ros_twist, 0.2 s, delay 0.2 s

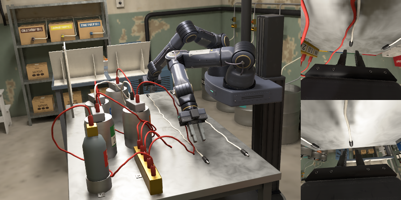R 479 -295 873, 10 -70 -71, 99 14 0, 25. L 366 516 875, -10 70 -71, -99 -15 0, 25. Base. Camera 655 1707 1447, -8 -95 -31, -99 11 -7

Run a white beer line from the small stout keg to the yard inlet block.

right_twist: {linear: {x: -0.002, y: -0.003, z: -0.021}, angular: {x: 0.00, y: 0.00, z: 0.00}}
right_gripper: {position: 0.025}
left_twist: {linear: {x: 0.000, y: 0.003, z: -0.019}, angular: {x: 0.00, y: 0.01, z: 0.01}}
left_gripper: {position: 0.025}
cmd_vel: {linear: {x: 0.000, y: 0.000}, angular: {z: 0.00}}
